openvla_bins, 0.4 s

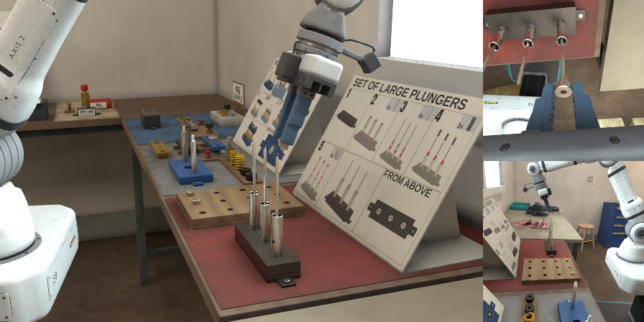R 66 -40 809, -34 93 14, 29 24 -92, 19. Camera 392, -2 -97 -26

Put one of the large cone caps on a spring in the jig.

123 148 131 128 128 128 0
